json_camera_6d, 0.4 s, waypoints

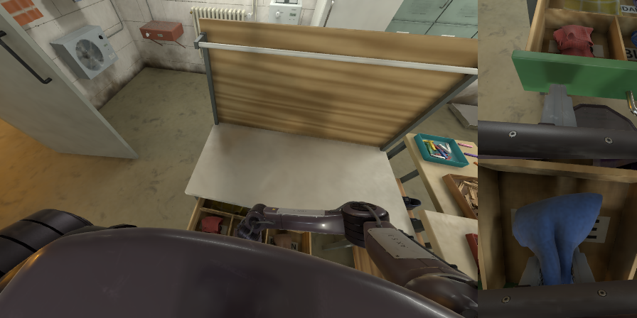R 35 370 735, 0 53 85, 100 4 -2, 27. L -209 423 629, 15 -30 94, 98 17 -11, 0. Base. Head 12 56. Camera 1526, 0 -56 -83
{"right": {"position": [0.035, 0.370, 0.735], "rotation": [0.045, -0.848, 0.528, 0.999, 0.038, -0.024], "gripper": 0.027}, "left": {"position": [-0.209, 0.423, 0.629], "rotation": [0.127, -0.940, -0.316, 0.980, 0.168, -0.106], "gripper": 0.000}, "base": [0.000, 0.000, 0.000], "head": [0.201, 0.978]}

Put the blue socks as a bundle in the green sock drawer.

{"right": {"position": [0.035, 0.379, 0.750], "rotation": [0.044, -0.843, 0.536, 0.999, 0.042, -0.017], "gripper": 0.027}, "left": {"position": [-0.209, 0.423, 0.629], "rotation": [0.127, -0.940, -0.316, 0.980, 0.168, -0.106], "gripper": 0.000}, "base": [0.000, 0.000, 0.000], "head": [0.201, 0.977]}
